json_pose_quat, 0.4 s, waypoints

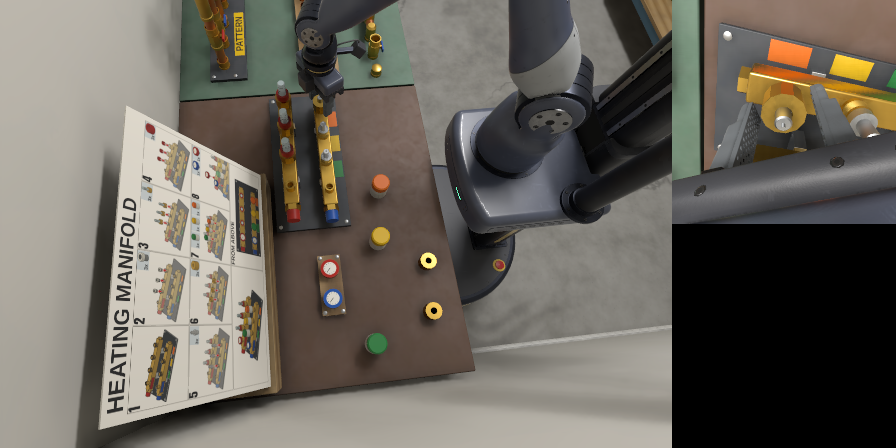R 459 -166 82, -1 0 -100, -49 87 0, 47. Base. Camera 507 369 801, -6 -31 -95, -99 12 3
{"arm": {"position": [0.459, -0.166, 0.082], "rotation": [0.004, 0.252, -0.968, -0.001], "gripper": 0.047}, "base": [0.000, 0.000, 0.000]}

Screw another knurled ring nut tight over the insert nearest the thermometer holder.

{"arm": {"position": [0.450, -0.149, 0.131], "rotation": [0.004, 0.255, -0.967, -0.003]}}
